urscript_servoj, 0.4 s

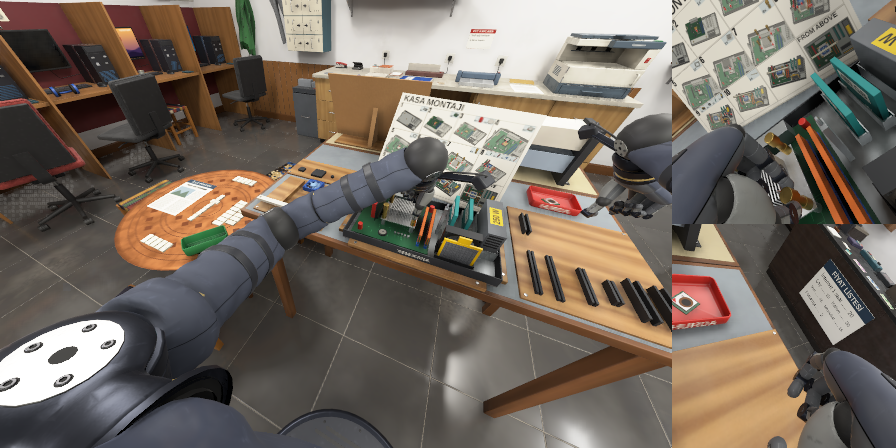R joints 98 24 -95 42 -119 84 -106, 747 -343 921, 0 1 -100, 56 -83 -1, 25, tips 17 19 106, 16 75 108, 6 44 74, -10 40 66, -21 39 60. L joints 68 15 -53 92 32 -100 53, 619 43 889, 2 0 -100, -100 -2 -2, 3, tips 14 -34 124, 16 -59 126, 7 -45 69, -10 -41 62, -21 -41 56. Torso joints 544. Base. Camera 125 36 1262, 66 32 -68, 44 -90 0
servoj([1.7180, 0.4221, -1.6536, 0.7365, -2.0784, 1.4689, -1.8490]) # right
rq_move(189) # right
set_thumb([0.017, 0.019, 0.106]) # right
set_index([0.016, 0.075, 0.108]) # right
set_middle([0.006, 0.044, 0.074]) # right
set_ring([-0.010, 0.040, 0.066]) # right
set_little([-0.021, 0.039, 0.060]) # right
servoj([1.1855, 0.2533, -0.9183, 1.6056, 0.5543, -1.7408, 0.9183]) # left
rq_move(246) # left
set_thumb([0.014, -0.034, 0.124]) # left
set_index([0.016, -0.059, 0.126]) # left
set_middle([0.007, -0.045, 0.069]) # left
set_ring([-0.010, -0.041, 0.062]) # left
set_little([-0.021, -0.041, 0.056]) # left
set_torso([0.544])
set_base([0.000, 0.000, 0.0000])

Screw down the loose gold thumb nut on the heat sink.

servoj([1.7178, 0.4206, -1.6537, 0.7345, -2.0784, 1.4689, -1.8496]) # right
rq_move(188) # right
set_ring([-0.010, 0.041, 0.065]) # right
servoj([1.1849, 0.2544, -0.9178, 1.6053, 0.5549, -1.7405, 0.9171]) # left
rq_move(255) # left
set_thumb([0.012, -0.050, 0.120]) # left
set_index([0.021, -0.043, 0.121]) # left
set_middle([0.007, -0.045, 0.068]) # left
set_ring([-0.010, -0.041, 0.063]) # left
set_little([-0.022, -0.041, 0.055]) # left
set_base([0.000, 0.000, -0.0001])
